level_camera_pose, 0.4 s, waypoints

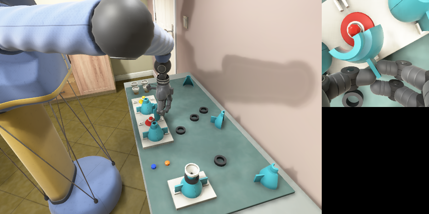R -18 585 783, -3 100 2, 32 -1 95, 0, tips 0 -10 159, 15 11 161, -15 4 157. Base. Camera 668, -3 58 82, 100 6 0
R495646446497600502532499595000t500500500i500500500m500500500 B500500500

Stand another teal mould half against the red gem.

R495647446497600502532499595000t500509494i500488493m500498499
